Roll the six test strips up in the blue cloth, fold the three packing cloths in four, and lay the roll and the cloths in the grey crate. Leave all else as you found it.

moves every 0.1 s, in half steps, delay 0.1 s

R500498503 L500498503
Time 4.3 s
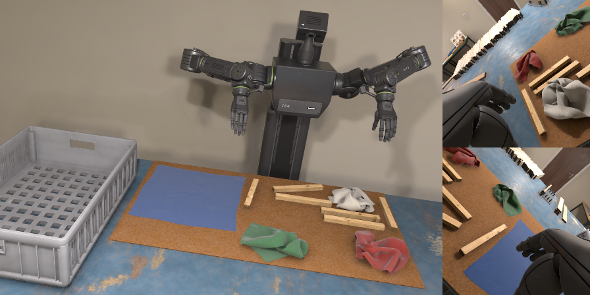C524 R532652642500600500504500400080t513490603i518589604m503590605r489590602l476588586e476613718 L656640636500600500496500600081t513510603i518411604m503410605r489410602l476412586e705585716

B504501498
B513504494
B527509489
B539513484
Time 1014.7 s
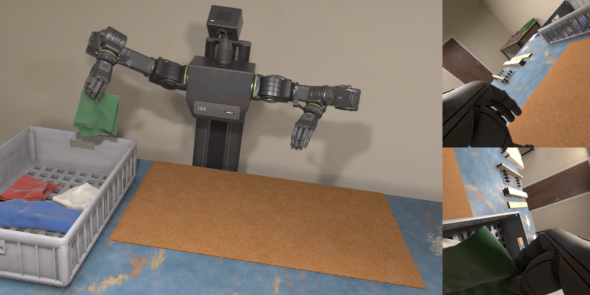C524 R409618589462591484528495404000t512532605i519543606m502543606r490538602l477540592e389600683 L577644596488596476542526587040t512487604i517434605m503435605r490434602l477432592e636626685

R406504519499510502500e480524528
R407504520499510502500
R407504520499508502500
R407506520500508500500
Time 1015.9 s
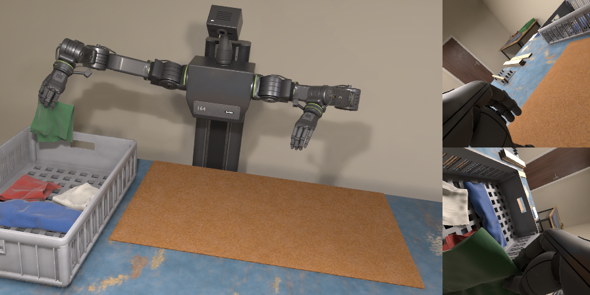C524 R371635598461591491516497401000t512532605i519543606m502543606r490538602l477540592e381615695 L577644596489596476542526587040t512487604i517434605m503435605r490434602l477432592e636626685

R501562506502500501500
R501550506503500500500
R501538506503500500500
R499526504
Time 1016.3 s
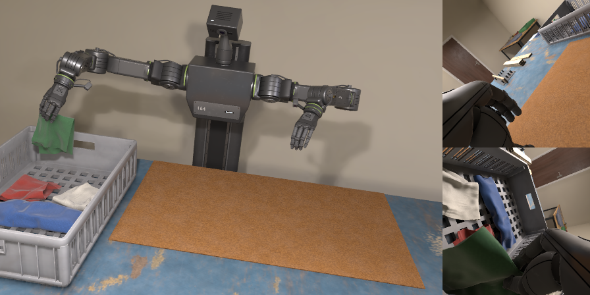C524 R370646599460591493516499401000t512532605i519543606m502543606r490538602l477540592e380619697 L577644596489596476542526587040t512487604i517434605m503435605r490434602l477432592e636626685

R500514503
hold
hold
hold
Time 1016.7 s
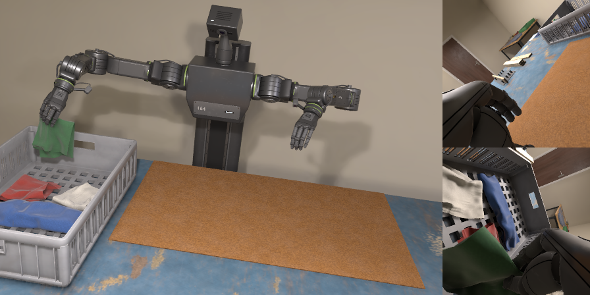C524 R370649599460591493517500401000t512532605i519543606m503543606r490538602l477540592e380620698 L577644596489596476542526587040t512487604i517434605m503435605r490434602l477432592e636626685

hold
hold
hold
R502498501
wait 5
R503498502
R506498502e501494498 B500498500
R509498501e502490501 B500496500
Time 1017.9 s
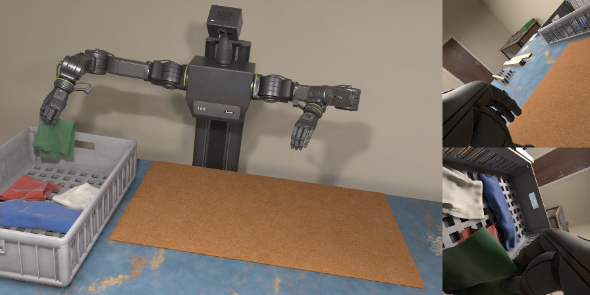C524 R371649599460592493517500401000t512532605i519543606m502543606r490538602l477540592e380620698 L577644596489596476542526587040t512487604i517434605m503435605r490434602l477432592e636626685

R510498503 B500494500
R513500502 B500493500
R519500501 B500492500
R524498500 B500490500
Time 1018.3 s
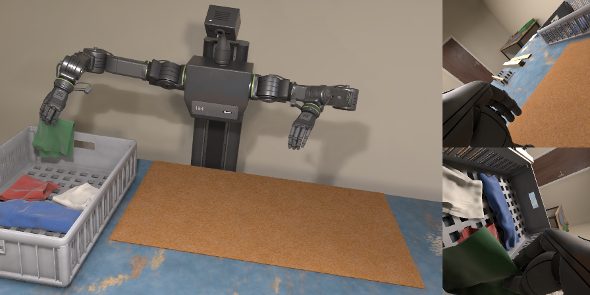C524 R370649599460591493516500401000t512532605i519543606m503543606r490538602l477540592e378619698 L574644596489596476542526587040t512487604i517434605m503435605r490434602l477432592e634626685

R527498500 B500488500
R529498501 B500487501
R530500502 B500486501
R534498500 B500485500
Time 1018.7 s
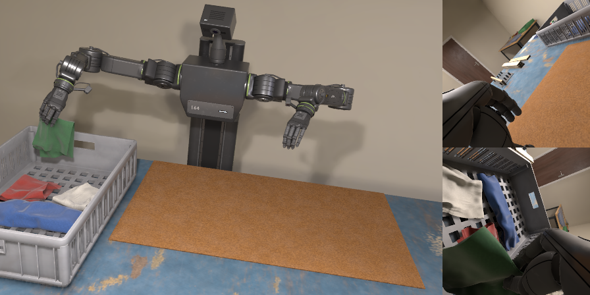C524 R370649599460591493517500401000t512532605i519543606m503543606r490538602l477540592e373618698 L570644597489596476542526587040t512487604i517434605m503435605r490434602l477432592e629626686

R537498499 B500484500
R537500499 B500484500
R539500501 B500483501
R540498502 B500483500
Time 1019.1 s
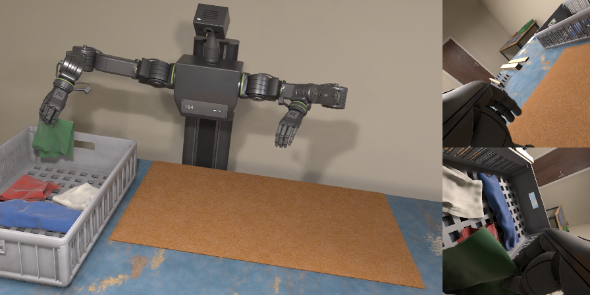C524 R370649599460591493517500401000t512532605i519543606m503543606r490538602l477540592e367618697 L563644598489596476542526587040t512487604i517434605m503435605r490434602l477432592e623626686

R542498500 B500482500
R542498500 B500483500
R540498499 B500483501
R539498501 B500483501
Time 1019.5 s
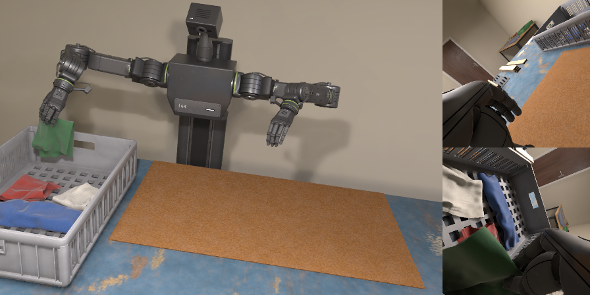C524 R370649599460591493517500401000t512532605i519543606m503543606r490538602l477540592e361617696 L556644598489596476542526587040t512487604i517434605m503435605r490434602l477432592e616626687

R539498501 B500483500
R536500501 B500485500
R534500500 B501486500
R532498500 B501487501
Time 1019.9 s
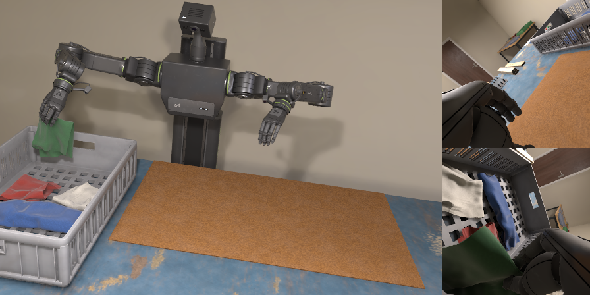C524 R370649599460591493517500401000t512532605i519543606m503543606r490538602l477540592e355615694 L550644599489596476542526587040t512487604i517434605m503435605r490434602l477432592e609626688

R530498499 B500487500
R526498501e506486487 B500489500
R523498502500502500500 B500490500
R519498501 B500492501
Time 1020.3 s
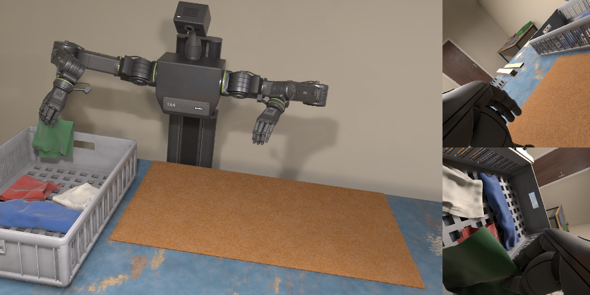C524 R370649599460591493517500401000t512532605i519543606m503543606r490538602l477540592e350614692 L545644599489596476542526587040t512487604i517434605m503435605r490434602l477432592e604626688

R517498500 B500494500
R513498502 B500496500
B500497500
hold
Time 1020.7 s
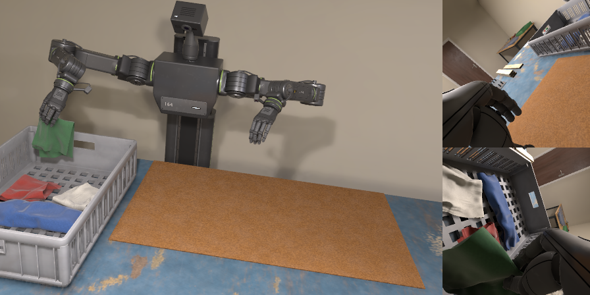C524 R370649599460591494516500401000t512532605i519543606m503543606r490538602l477540592e348612691 L543644599489596476541526587040t512487604i517434605m503435605r490434602l477432592e601626688

hold
hold
hold
hold
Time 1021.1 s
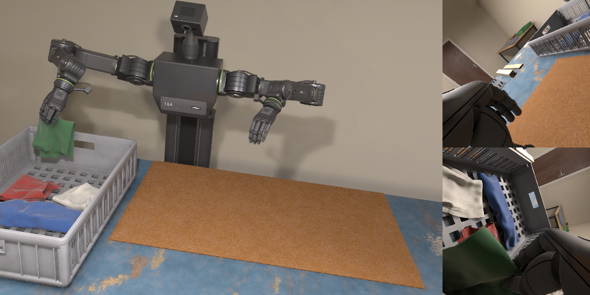C524 R370649599460591493516500401000t512532605i519543606m502543606r490538602l477540592e348612691 L543644599489596476541526587040t512487604i517434605m503435605r490434602l477432592e601626689

hold
hold
hold
hold
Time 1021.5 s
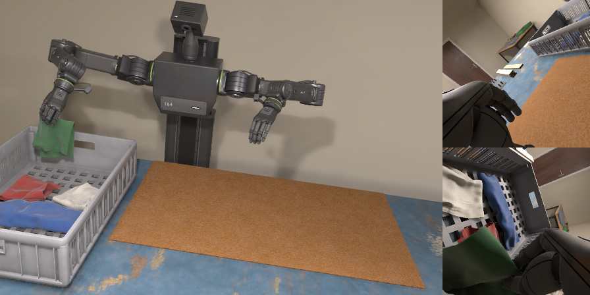C524 R370649599460591493516500401000t512532605i519543606m502543606r490538602l477540592e348612691 L543644599489596476541526587040t512487604i517434605m503435605r490434602l477432592e601626689

hold
hold
R502504504506500499500
R502510504513500499500
R503516507518500498500
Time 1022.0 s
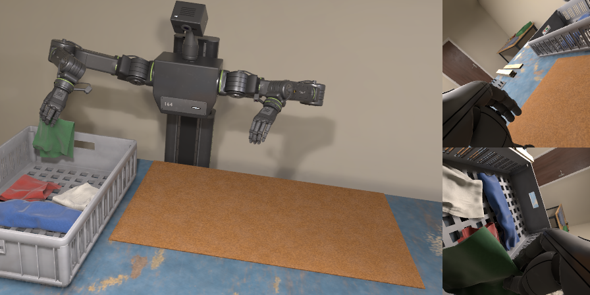C524 R370649599460591494516501401000t512532605i519543606m503543606r490538602l477540592e348612691 L543644599489596476541526587040t512487604i517434605m503435605r490434602l477432592e601626689

R503520507520500499500
R503522507520500499500
R504522505521500498500
R502522504521500498500
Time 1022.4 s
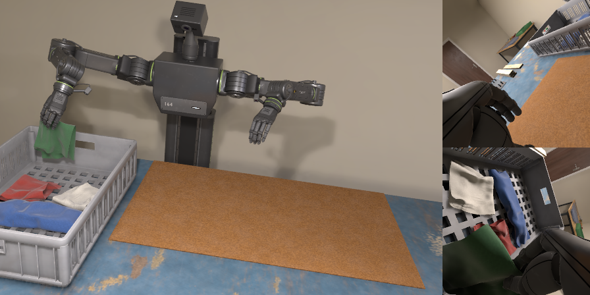C524 R371652600461592504516511402000t512532605i519543606m503543606r490538602l477540592e349611688 L543644599489596476541526587040t512487604i517434605m503435605r490434602l477432592e601626688

R502520501521500498500
R500522497523500499500
R499524494523500499500
R500524490523500499500
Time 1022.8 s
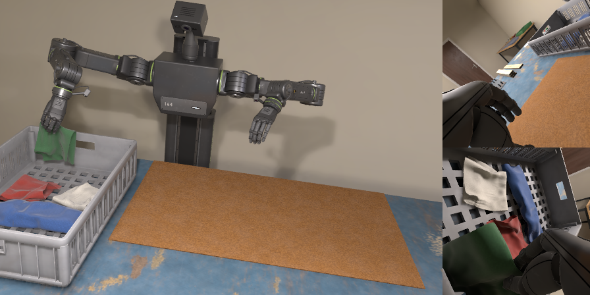C524 R371656600462591516516524404000t512532605i519543606m503543606r490538602l477540592e351610683 L543644599489596476541526587040t512487604i517434605m503435605r490434602l477432592e601626689

R501526488521500498500
R500526486520500499500
R500526483518500498500
R498524482517500500500
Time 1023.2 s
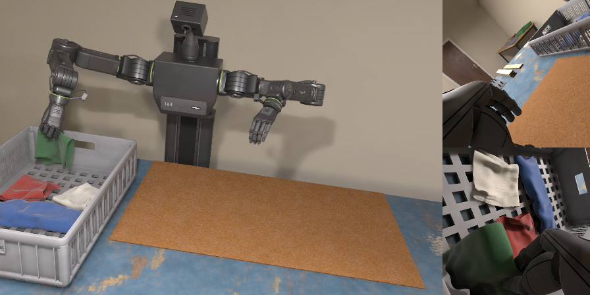C524 R371661599463588528517537408000t512532605i519543606m503543606r490538602l477540592e355609676 L543644599489596476541526587040t512487604i517434605m503435605r490434602l477432592e601626689

R498524482516500499500e526498460
R499520484511498498500e524498463
R499516487508500499500
R499508492
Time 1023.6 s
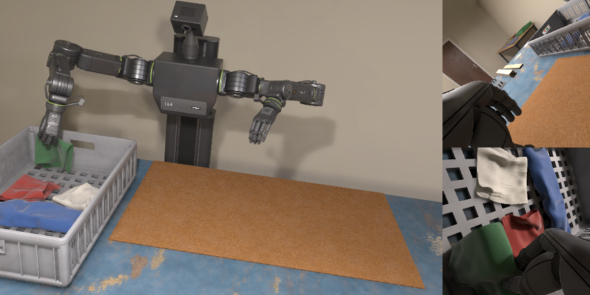C524 R371665595464585537517545413000t512532605i519543606m503543606r490538602l477540592e359609670 L543644599489596476541526587040t512487604i517434605m503435605r490434602l477432592e601626689

R500504497
hold
hold
hold
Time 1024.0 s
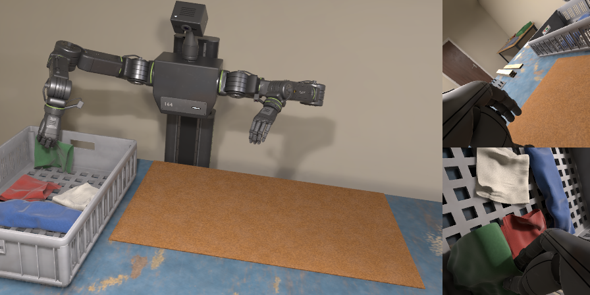C524 R371667594464585539517547413000t512532605i519543606m503543606r490538602l477540592e360609668 L543644599489596476541526587040t512487604i517434605m503435605r490434602l477432592e601626689

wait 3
R499504494502500501500
R499510487504500501500
R498518482506498499500
R498520479506500499500
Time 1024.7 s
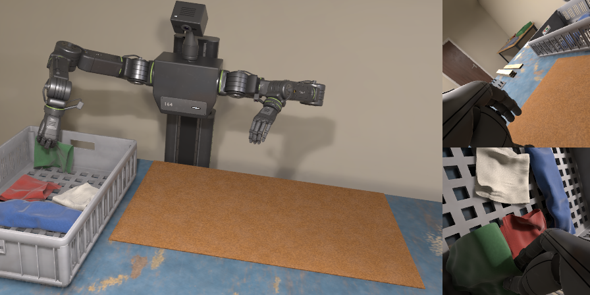C524 R371667593463584540517548414000t512532605i519543606m503543606r490538602l477540592e361609666 L543644599489596476541526587040t512487604i517434605m503435605r490434602l477432592e601626689

R499520477506500499500
R499520477507500500500
R499520477
R498522479506500499500
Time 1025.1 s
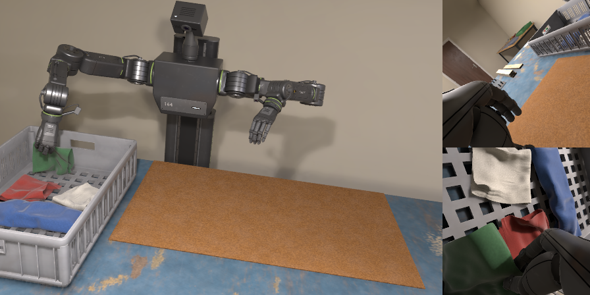C524 R370671589464583543518551416000t512532605i519543606m503543606r490538602l477540592e365611661 L543644599489596476541526587040t512487604i517434605m503435605r490434602l477432592e601626689

R497522480
R497524480503500500500
R497522480502500501500
R499522480503500500500
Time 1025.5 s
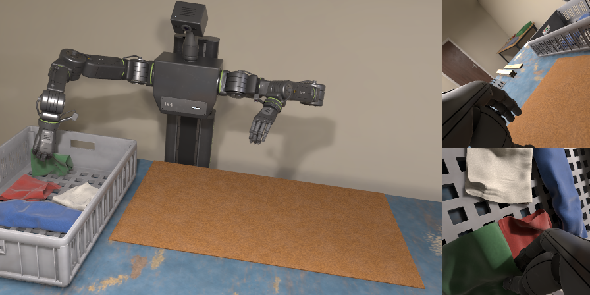C524 R370675585464582545518554418000t512532605i519543606m503543606r490538602l477540592e368614657 L543644599489596476541526587040t512487604i517434605m503435605r490434602l477432592e601626689

R499522480
R498524482502500501500
R497524483
R497524483
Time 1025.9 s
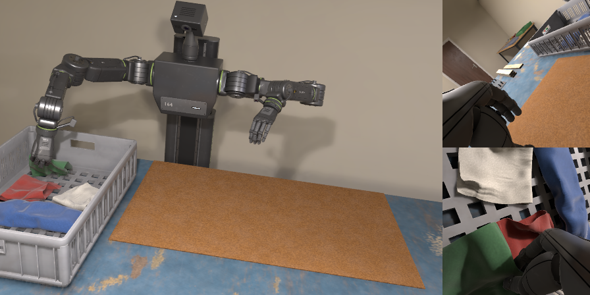C524 R370679581465581547518555418000t512532605i519543606m503543606r490538602l477540592e372617652 L543644599489596476541526587040t512487604i517434605m503435605r490434602l477432592e601626689

R498524482500500500500
R498524482
R498522486
R500518490
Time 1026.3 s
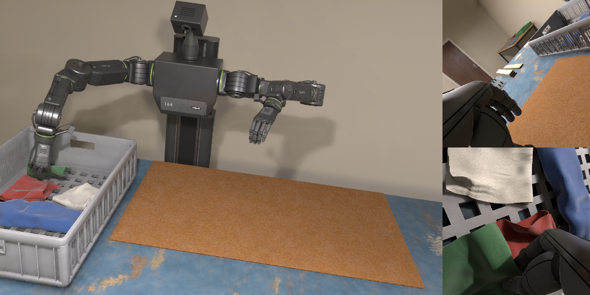C524 R369683578464580547517556419000t512532605i519543606m503543606r490538602l477540592e377621649 L543644599489596476541526587040t512487604i517434605m503435605r490434602l477432592e601626689

hold
hold
R499500502
hold
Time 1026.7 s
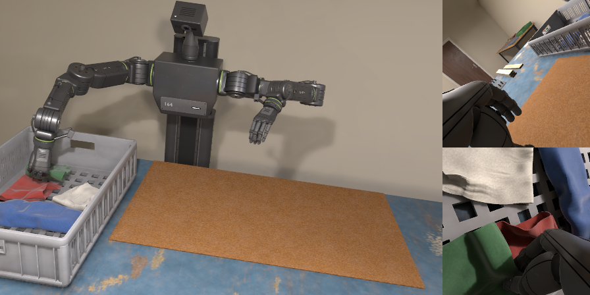C524 R370686576464581547518556419000t512532605i519543606m503543606r490538602l477540592e379623647 L543644599489596476541526587040t512487604i517434605m503435605r490434602l477432592e601626689

hold
L487498501500502500500t500497500i500503500m500502500r500502500l500502500
L474498499500506500500t500495500i500508500m500508500r500505500l500508500
L452498495500512500500t500495500i500505500m500504500l500509500
L433498491500516500500t500496500i500505500m500504500r500505500l500504500
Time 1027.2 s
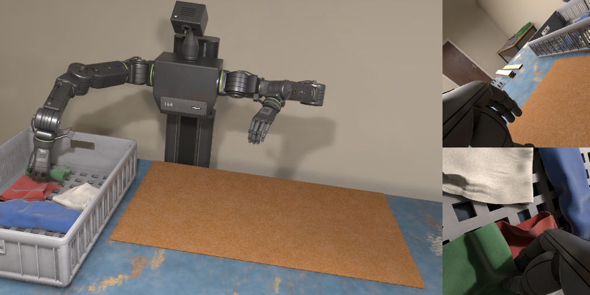C524 R369686576464581547517555419000t512532605i519543606m503543606r490538602l477540592e379623647 L541644599488596476542526587035t513485604i517438605m503437605r490436602l477435592e601625688

L416500490500520500500t500496500i500504500m500504500r500504500l500503500
L408500489500522500500t500496500r500504500
L403498488500524500500t500496500
L402498489500524500500i500502500
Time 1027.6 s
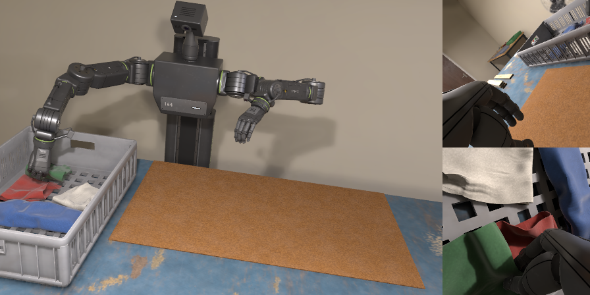C524 R369686576464581547517555419000t512532605i519543606m503543606r490538602l477540592e379623647 L528644597486597478551526582024t513480604i517443605m503443605r490442602l477441592e598621679

L402498489499524502500t501492499i500505499m500502500e463462432
L402498489499524502500t500499500i500501500m500500501
L402498489499524502500i500499500
L402498489500524500500
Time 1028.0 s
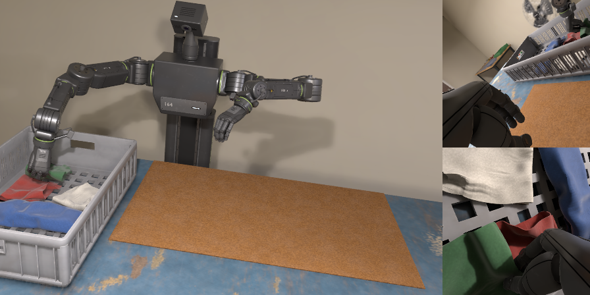C524 R369686576464581547517555419000t512532605i519543606m503543606r490538602l477540592e379623647 L511644595483597480563526574016t513474604i517447605m503445605r490443602l477442592e592615667

L402498487500522500500m500500499
L402500487499522502500
L403498488499524502500
L402500489499524502500e435486437
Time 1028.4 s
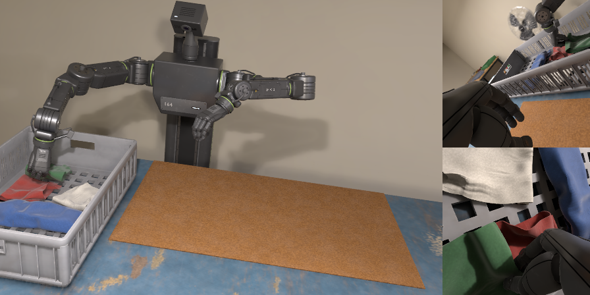C524 R369686576464581547517555419000t512532605i519543606m503543606r490538602l477540592e378623647 L494644593481597483572525564019t513477604i517445605m503444605r490443602l477442592e583610655

L402498489499524502500e431488439
L402500489499522502500e428492442
L404502491499522502500e428498446
L404504493498522503500e428506449
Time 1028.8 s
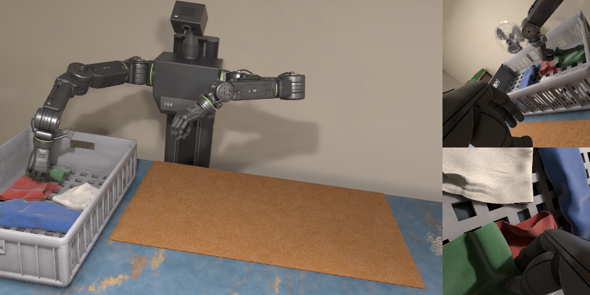C524 R369686576464581547517555419000t512532605i519543606m503543606r490538602l477540592e378623647 L477644590478597486581526553020t513477604i517445605m503444605r490443602l477442592e571608645

L404506493498522503500e426510452
L403508495497522505500e425516454
L403510495497520505500
L404510498497520505500
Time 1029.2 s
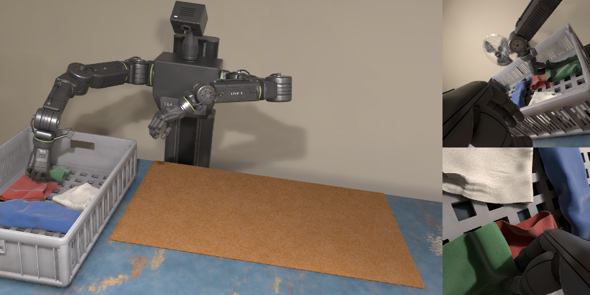C524 R369686576464581547517555419000t512532605i519543606m503543606r490538602l477540592e378623647 L460645589476596489587527542020t513477604i517445605m503444605r490443602l477442592e558609637

L404510498498520506500
L406510497498520506500
L409512497498520506500
L414514498497518505500e417536478
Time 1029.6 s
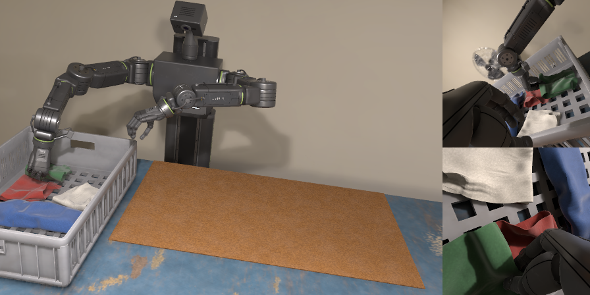C524 R369686576464581547518555419000t512532605i519543606m503543606r490538602l477540592e378623647 L443647588472595491590530531020t513477604i517445605m503444605r490443602l477442592e544614630

L421518498497516505500e421534483
L432520499498514506500e432532489
L447522499499512504500
L461524499498510503500
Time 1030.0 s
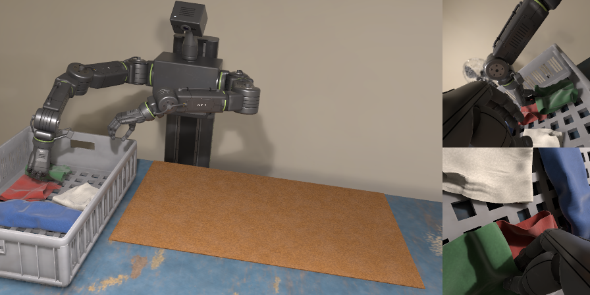C524 R369686576464581547518555419000t512532605i519543606m503543606r490538602l477540592e378623647 L429650587468595493592532521020t513477604i517445605m503444605r490443602l477442592e531619627

L473520500498508503500
L482516502
hold
L498502503
